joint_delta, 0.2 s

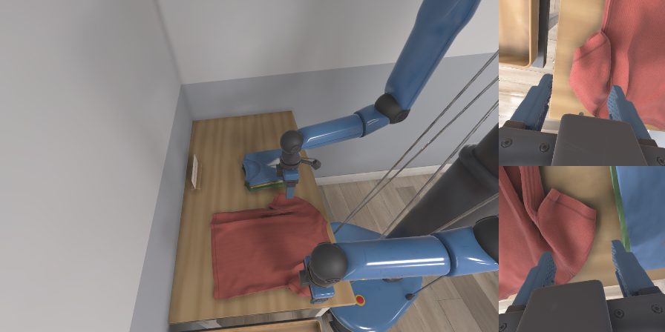R joints -7 -3 90 3 -86 11, 409 -164 86, 1 5 -100, -7 -100 -5, 71. L joints -5 -3 89 3 -86 4, 414 178 85, 0 -5 -100, -1 -100 5, 70. Torso joints 845. Base. Camera 563 336 815, -2 -65 -76, -99 11 -6

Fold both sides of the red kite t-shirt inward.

R538510460535542501467 L538523445540533455468 B500500500
